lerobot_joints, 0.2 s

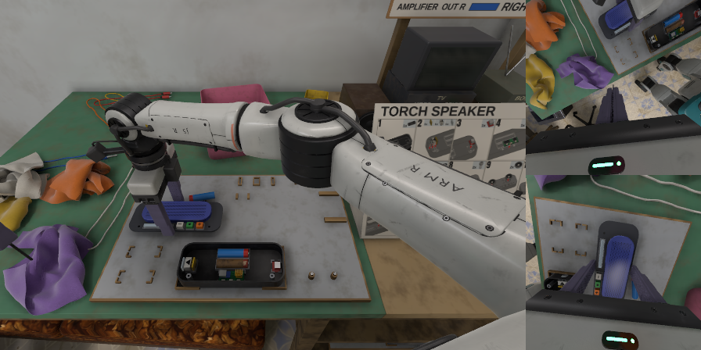R joints 83 -10 -95 40 -91 83 -20, 551 52 41, -1 0 -100, 94 -34 -1, 83. L joints 96 52 -78 106 -82 105 16, 435 246 226, 0 0 -100, -64 -77 0, 2. Torso joints 373. Base. Head -19 45. Camera 147 -27 524, 67 -23 -71, -33 -94 0
{"right_j1.pos": 83.2, "right_j2.pos": -10.5, "right_j3.pos": -95.1, "right_j4.pos": 39.8, "right_j5.pos": -91.1, "right_j6.pos": 82.7, "right_j7.pos": -19.7, "right_grip.pos": 65, "left_j1.pos": 96.0, "left_j2.pos": 52.0, "left_j3.pos": -77.9, "left_j4.pos": 106.0, "left_j5.pos": -81.5, "left_j6.pos": 104.8, "left_j7.pos": 16.0, "left_grip.pos": 2, "t1.pos": 372.9, "forward.pos": 0.0, "left.pos": 0.0, "turn_left.pos": 0.0, "pan.pos": -19.4, "tilt.pos": 45.1}

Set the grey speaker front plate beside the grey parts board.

{"right_j1.pos": 82.9, "right_j2.pos": -10.6, "right_j3.pos": -95.3, "right_j4.pos": 39.8, "right_j5.pos": -91.4, "right_j6.pos": 82.3, "right_j7.pos": -19.6, "right_grip.pos": 57, "left_j1.pos": 96.0, "left_j2.pos": 52.1, "left_j3.pos": -77.9, "left_j4.pos": 106.1, "left_j5.pos": -81.5, "left_j6.pos": 104.8, "left_j7.pos": 16.0, "left_grip.pos": 0, "t1.pos": 373.0, "forward.pos": 0.0, "left.pos": 0.0, "turn_left.pos": 0.0, "pan.pos": -19.4, "tilt.pos": 45.1}
